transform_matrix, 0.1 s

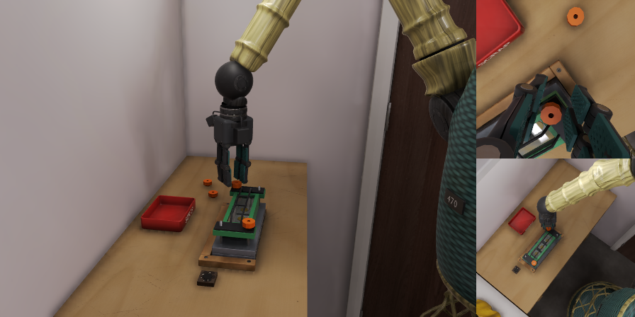R 592 -281 984, 1 0 -100, -89 -45 -1, 32. Camera 631 663 1364, -5 -94 -34, -100 5 1
matrix: 0.448 -0.894 0.008 0.592 -0.894 -0.448 0.000 -0.281 0.003 -0.007 -1.000 0.984; gripper: 0.032

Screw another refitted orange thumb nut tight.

matrix: 0.827 -0.561 0.008 0.600 -0.561 -0.827 0.001 -0.275 0.006 -0.005 -1.000 0.984
